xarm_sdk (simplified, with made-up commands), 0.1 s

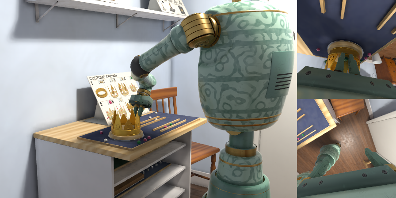R 352 -449 370, 0 0 -100, 0 -100 0, 110. L 484 173 81, -17 53 -83, -96 -29 1, 14. Base. Camera -687 1143 438, 73 -66 -17, -67 -74 0
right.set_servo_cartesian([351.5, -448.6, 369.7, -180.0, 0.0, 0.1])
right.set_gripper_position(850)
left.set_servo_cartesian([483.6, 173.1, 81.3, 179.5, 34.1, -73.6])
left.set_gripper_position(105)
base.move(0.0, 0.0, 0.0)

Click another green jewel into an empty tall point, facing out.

right.set_servo_cartesian([351.4, -447.8, 370.0, -180.1, 0.0, 0.1])
left.set_servo_cartesian([483.2, 178.3, 77.3, 179.8, 39.5, -73.5])
left.set_gripper_position(0)
